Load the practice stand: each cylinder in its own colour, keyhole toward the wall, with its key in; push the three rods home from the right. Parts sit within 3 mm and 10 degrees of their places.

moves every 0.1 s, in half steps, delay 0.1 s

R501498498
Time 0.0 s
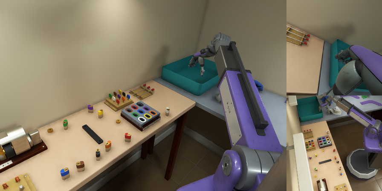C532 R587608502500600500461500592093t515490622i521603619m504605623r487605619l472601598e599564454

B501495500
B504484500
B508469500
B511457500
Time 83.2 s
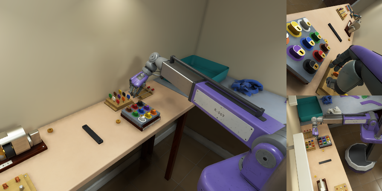C532 R498645486479596518432500426023t515528622i524566623m507567623r492529571l482531563e536597480

R468528530507496508500r500501503l500501502
R487518511r500501503l500501502
Rr500501503l500501502
R504498497502500501500r500501503l500501502
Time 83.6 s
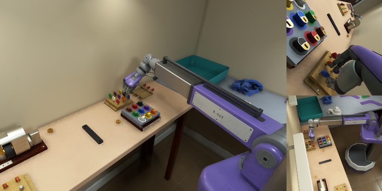C532 R491650492475594522435500424024t515528622i524567623m507567623r492531575l482532566e533601483

R504498497r500501503l501501504
hold
R504504500t500503500i500496500m500496500
R506514501t500505500i500494500m500495500l500500501
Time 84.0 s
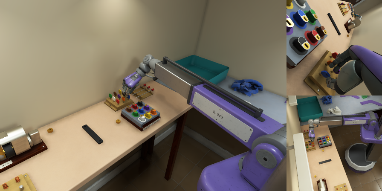C532 R491651492474594522435500424023t515529622i524567623m507566623r492532578l482533570e533602483

R507522504502500501500i500494499m500495500
R505522503t500504500i500494499m500495500
R503514499t500504500m500495500
Rt500504500i500499500m500495500
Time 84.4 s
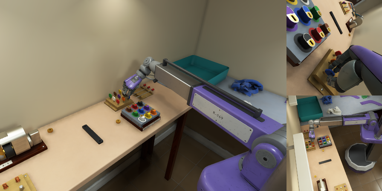C532 R492655493474594523435500424012t515533622i524560622m507561623r492532578l482533570e534605483

Rt500504500i500498500m500495500
Rt500504500i500495499m500495500
Rt500504500m500495500
Rt500504500i500495499
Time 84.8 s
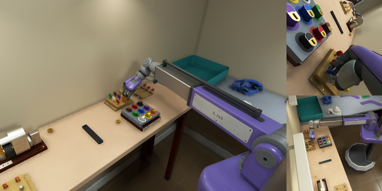C532 R491655492474594523435500424003t515538622i524556622m507555623r492532578l482533570e533605483

Rt501504498i499498499m499498498r500499499
R504498500t501510496i498496499m499495497r500499496l501499498
Rt502515493i498494498m499492496l501499496
Ri498493498r500499496l502499496
Rr500499496l502499496
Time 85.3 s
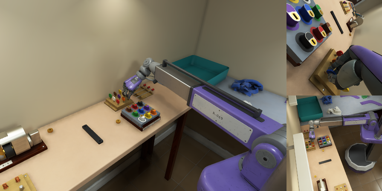C532 R492655492474594523435500424000t515540621i524555621m506554623r492531576l483532567e534606483

R503482499m499492496r500499496l501499496
R503456499r500499496l501499496
R508424489r500499496l501499496
R518396471r500499496l501500497
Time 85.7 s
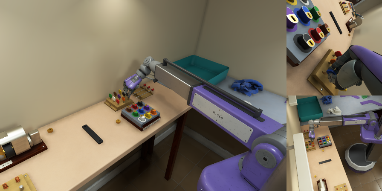C532 R492650492474594523435500424000t515539622i523555621m506553623r492530572l484530562e534599482

R535404439
R553444406r500499496l500500498
R566482383
R570502379t501514494r500499496l500500498
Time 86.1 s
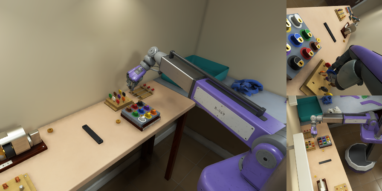C532 R499635479474594523434501424000t515539622i523554621m506553623r492529568l484530559e543588466

R560512398
R545522426498502499500
R525520459r500500497l500501500
R511512483
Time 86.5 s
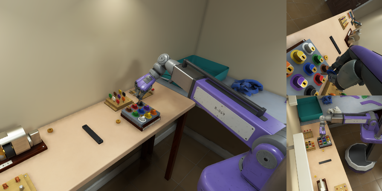C532 R510638460474594523434501425000t515539621i523554621m506553623r492528565l483530557e552591450

hold
hold
hold
hold
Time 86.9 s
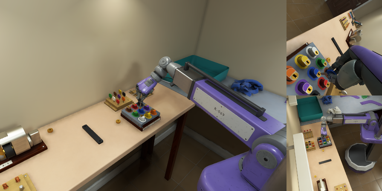C532 R510639459475594523434500425000t515539621i523554621m506553623r492528564l483531557e552592450

R501502498502500496500
R500506500505500496500
R500508500
R502510501501500498500
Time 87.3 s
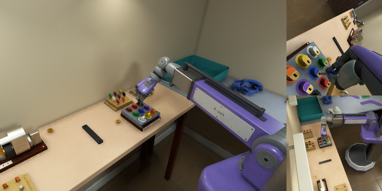C532 R510640459476594525434503425000t515539621i523554621m506553623r492528564l483531557e551592449

R503510499
R503510499
R503510499
R503510499
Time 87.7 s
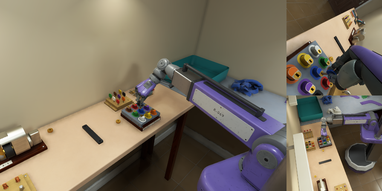C532 R510643459477594525434504425000t515539621i523554621m506553623r492528564l483531557e551594449

R503510499
R503510499
R503512499
R503512499
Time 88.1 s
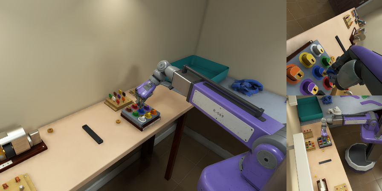C532 R510645459477594525434504425000t515539621i523554621m506553623r492528564l483531557e551596449

R502510501
R502508501
R503508499
R503506499
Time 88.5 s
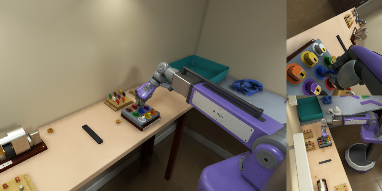C532 R510648459477594525434504425000t515539621i523554621m506553623r492528564l483531557e551598449

hold
hold
hold
R503500499t500508497i500497499m500496498
Rt500501500i500499500m500499500r500500499
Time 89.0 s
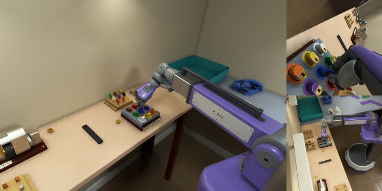C532 R510648459477594525434504425000t514539622i523554621m506553623r492528564l483531557e551599449

Rt500499500i500501500m500501500r500500499
Rr499500500
Rt500500499i500501500m500501499r499500500
R502496501t500499500i500502501m500501500r500500499
R499478502t500496500i500505501m500505500r501500500
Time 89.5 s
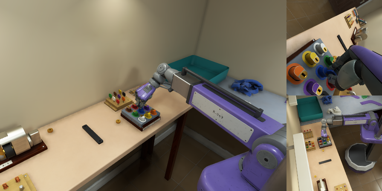C532 R510648459477594525434504425003t514537622i523556621m506555623r492528565l483531557e551599449

R493460508t501493500i500507501m500508500r500500503l500500506
R466466534t501495500r499502509l500500505
R436490563499498502500t501498500l499501509
R416508584r499501505l500500505
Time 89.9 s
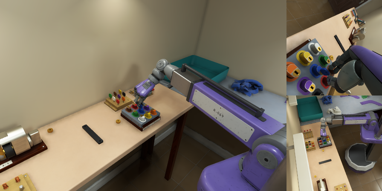C532 R505643464477594525434504425016t515531622i523562623m506563623r492529570l483531561e545595456

R410516590498500504500r500502506l500501507
R410518590r500501503l500501502
R411518588500500504500r500501503l500501502
R413516585l500501502
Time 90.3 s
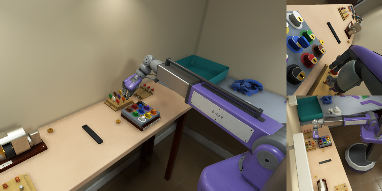C532 R485647484476594523434501425016t515532622i523563623m506563623r492531577l482532567e527598475

R419514579l500500504
R437512561499500502500
R459508542l500500502
R482502520501500503500
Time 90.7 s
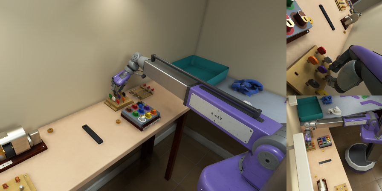C532 R472650496475594522435500424016t515532622i523563623m506563623r492531578l482532570e515601489

R494498506
hold
hold
R503508499t500503500i500496499m500497500
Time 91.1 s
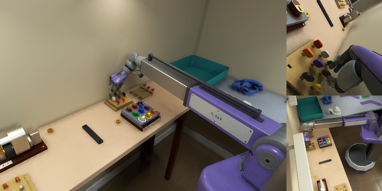C532 R470650498474594522435500424016t515532622i523563623m506563623r492531578l482532570e514601490

R503520499t500505500i500494499m500495500
R500522500i500496499
R501518498t500504500i500499500m500495500
Rt500504500i500498499m500495500
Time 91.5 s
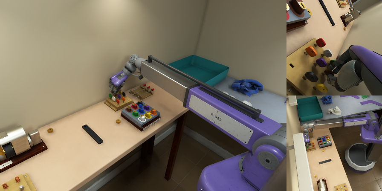C532 R470654498474594522435500424007t515536622i523558622m506558623r492531578l482532570e514605490

R503502499i500496499m500495500
Rt500504500i500497499m500495500
Rt500499500i500505501m500499500
Rt500506497m500498498r500500499l501500500
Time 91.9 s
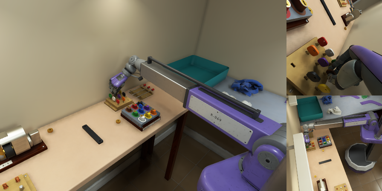C532 R470655498474594522435500424002t515538622i523556621m506554623r492531578l482532570e514605490

Rt501512495i499501500m499495497r500499496l501500497
Rt502516493i499496499m499493496l502499496
Rt501513495r500499496
Rm500492496r500499496l502499496
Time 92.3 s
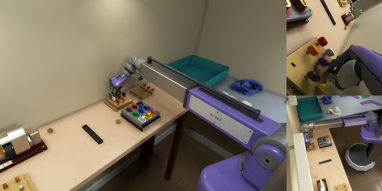C532 R470655498474594522435500424000t516541621i523558622m506554623r492530575l483531567e514606490

R504484497r500499496l501499496
R504464497r500499496l501499496
R507438490r500499496l501499496
R514414478499498502500r500499496l501500497
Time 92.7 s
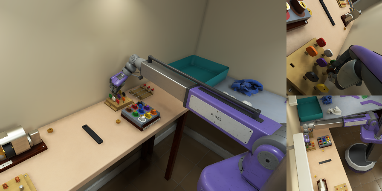C532 R470651498474594522435500424000t516541621i523558622m507554622r492529571l484530562e514600489

R532414454499494502500
R550440425500492500500r500499496l500501498
R562470402500490500500
R566486395500490500500
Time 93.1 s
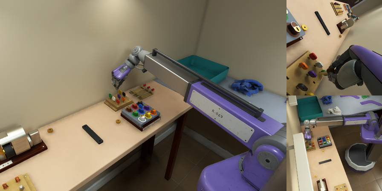C532 R477637487473594522438500422000t516541621i523559622m507554622r492528568l484530559e522590477

R567496398500490500500i500496499r500500497l500501499
R565500401498490499500
R555506416498490499500
R538514443
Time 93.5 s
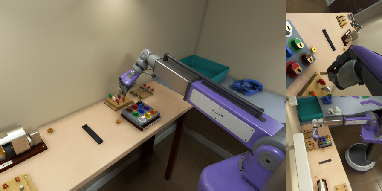C532 R490636466471594520443500418000t516541621i523558622m507554622r492528565l483531557e533590459

R521516470498496499500t500511495r500501498
hold
hold
R503498499
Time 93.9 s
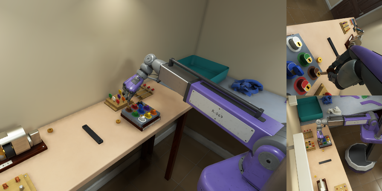C532 R493639461471594519445500416000t516541621i523558622m507554622r492529564l483531557e535592456

hold
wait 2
R504500500501496503500
R505504503500488504500
R505506503499486506500t499510496r499500498
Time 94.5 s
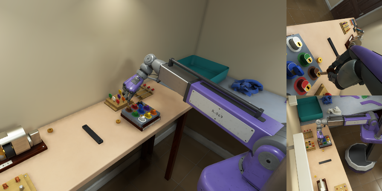C532 R493639461469594517448499414000t516541621i523558622m507554622r492529564l483531557e535593457

R503508504
R503510499
R503510499
R503510499
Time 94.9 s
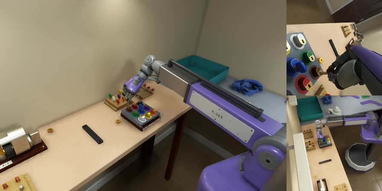C532 R493641461467593516451498413000t516541621i523558622m507554622r492528564l483531557e535595459

R503510499
R503510499
R503510499
R503510499
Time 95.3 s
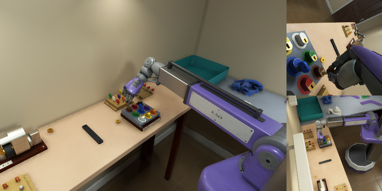C532 R493644461467593516451498413000t516541621i523558622m507554622r492528564l483531557e535597459

R503510499
R503510499
R503510499
R503510499
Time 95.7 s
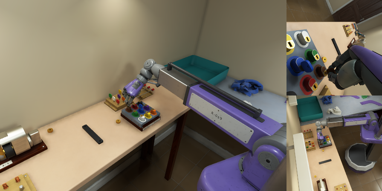C532 R493647461467593516451498413000t516541621i523558622m507554622r492528564l483531557e535599459

R503508499
hold
hold
hold
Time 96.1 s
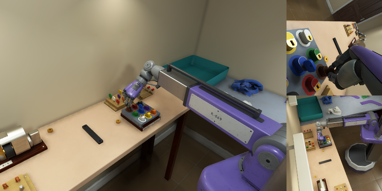C532 R493648461467593516451498413000t516541621i523558622m507554622r492528564l483531557e535600459

Rt500505498i499498499m499496498r500500499
Rt500501500i500499500m500499500r500500499l501500500
R503500499t500499500i500501500m500501500r499500500l499500500
Rr499500500l499500500
Rt500499500i500501500m500501500r499500500l500500501
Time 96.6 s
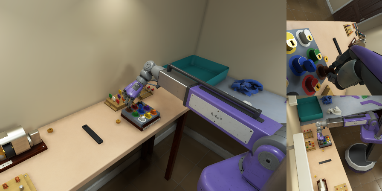C532 R493648461467593516451498413003t516539621i523559622m507555623r491528564l482531556e535601459

R502494501i500502500m500501500r501500500l501500500
R501476503t500496499i500504500m500504499r501500500
R493460508500502500500m500503500
R467470535500508500500t500495500m500504500r500500503l500500504
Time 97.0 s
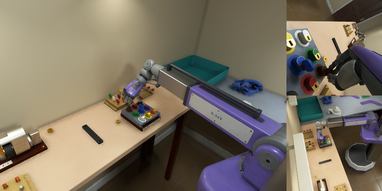C532 R493645462467593516451498413009t516536621i523562622m507558622r492528564l482531556e535597459

R436492563501512498500t499496501i500502501m500504501r499501506
R417514582501516498500m500504500l500500506
R412522586501518498500r499502509l500501509
R414522583501516498500m499501500l500501505
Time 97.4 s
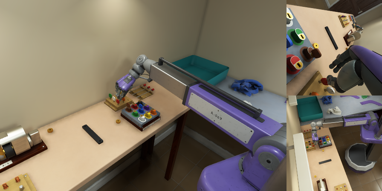C532 R478646477471594519442499418016t515533622i523565623m507563623r491529571l482531563e521598472

R419520577501516498500i500499500r500502506
R440516561501512498500i500498500l500501502
R459510542502510501500l500501505
R479504523r500500501
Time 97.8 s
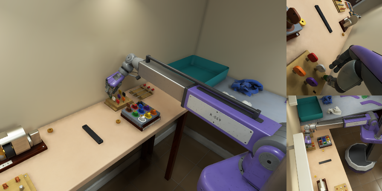C532 R464650490474594522435500424016t515532622i523563623m506563623r491531577l482532569e509601483

R493500508502502501500l500500503
hold
hold
hold
R504510502t500501500i500498500m500498500
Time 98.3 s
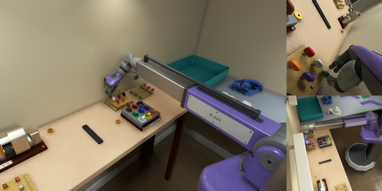C532 R463650491474594522435500424015t515532622i523563623m506563623r491531578l482532570e508601483

R505520503t500505500i500495499m500495500
R505522503i500495499
R503518499t500504500i500496499m500495500
R503510499t500504500i500496499m500495500
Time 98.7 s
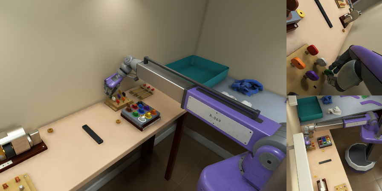C532 R464654491474594522435500424007t515536622i523558622m506558623r491531578l482532570e508605484

Rt500504500m500495500
Rt500504500i501500500m500495500
Rt500502499i500501500m500499499
Rt501508496i499498499m500497497r500499497l501500498
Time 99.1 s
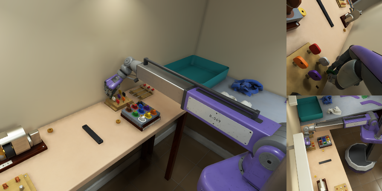C532 R464655491474594522435500424002t515538623i524557622m506554624r491531578l482532570e508605484

Rt501513494i498494498m500494496r500499496l501499496
Rt501513494i499493498m499493496r500499496l502499496
Rm499493497r500499496l502499496
Rr500499496l501500496
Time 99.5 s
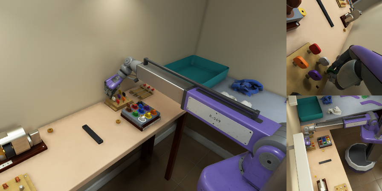C532 R464655491474594522435500424000t516540621i523556621m506554622r491530575l483531566e508606484

R503484499r500499496l501499496
R503462499r500499496l501499496
R509434491r500499496l501500496
R520410479
